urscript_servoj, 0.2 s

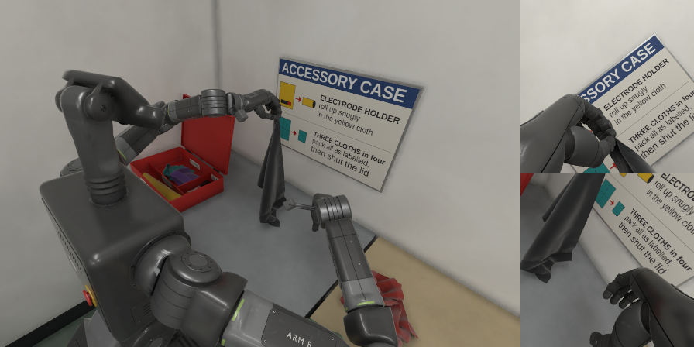R joints 63 69 -49 122 70 -57 21, 476 -232 1012, 21 12 -97, 84 49 24, 50, tips 15 14 124, 21 79 125, 4 79 125, -13 80 122, -28 82 110. L joints 102 28 -67 111 33 -78 65, 548 16 1258, 67 -17 -72, -69 19 -70, 0, tips 15 -46 121, 21 -56 125, 4 -56 124, -13 -53 122, -27 -55 109. Torso joints 276. Base. Camera -92 -469 1559, 64 54 -55, 67 -74 5
servoj([1.0919, 1.2032, -0.8633, 2.1228, 1.2239, -0.9995, 0.3641]) # right
rq_move(123) # right
set_thumb([0.015, 0.014, 0.124]) # right
set_index([0.021, 0.079, 0.125]) # right
set_middle([0.004, 0.079, 0.125]) # right
set_ring([-0.013, 0.080, 0.122]) # right
set_little([-0.028, 0.082, 0.110]) # right
servoj([1.7821, 0.4960, -1.1714, 1.9405, 0.5790, -1.3580, 1.1286]) # left
rq_move(255) # left
set_thumb([0.015, -0.046, 0.121]) # left
set_index([0.021, -0.056, 0.125]) # left
set_middle([0.004, -0.056, 0.124]) # left
set_ring([-0.013, -0.053, 0.122]) # left
set_little([-0.027, -0.055, 0.109]) # left
set_torso([0.276])
set_base([0.000, 0.000, 0.0000])

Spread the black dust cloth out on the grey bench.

servoj([1.0913, 1.2065, -0.8612, 2.1296, 1.2212, -0.9980, 0.3698]) # right
rq_move(122) # right
set_ring([-0.013, 0.079, 0.122]) # right
set_little([-0.028, 0.081, 0.110]) # right
servoj([1.8302, 0.4783, -1.1777, 1.9315, 0.5651, -1.3762, 1.1541]) # left
set_thumb([0.017, -0.056, 0.117]) # left
set_index([0.020, -0.049, 0.121]) # left
set_middle([0.004, -0.054, 0.123]) # left
set_base([0.000, 0.000, 0.0001])
